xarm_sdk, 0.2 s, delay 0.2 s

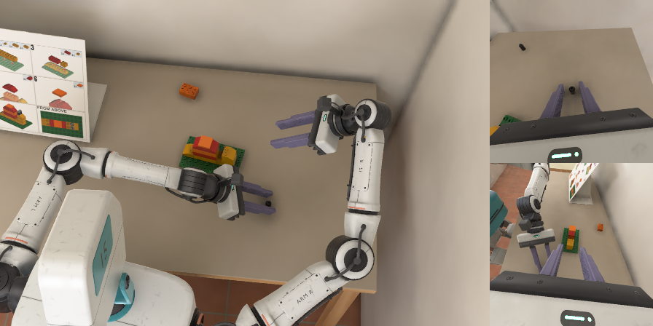R 556 -238 226, 2 72 -69, 100 -2 0, 42. L 464 -244 23, 27 -68 -68, -93 -37 0, 38. Base. Camera -165 -304 1520, 43 9 -90, 24 -97 2
right.set_servo_cartesian([556.2, -238.2, 226.5, 179.7, -46.5, 89.2])
right.set_gripper_position(281)
left.set_servo_cartesian([464.0, -243.5, 23.4, -179.9, -46.8, -68.1])
left.set_gripper_position(250)
base.move(0.0, 0.0, 0.0)

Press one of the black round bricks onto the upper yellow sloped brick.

right.set_servo_cartesian([556.2, -238.1, 226.4, 179.7, -46.5, 89.2])
left.set_servo_cartesian([463.6, -244.2, 23.3, -179.9, -46.8, -68.1])
left.set_gripper_position(0)
base.move(0.1, 0.0, 0.0)
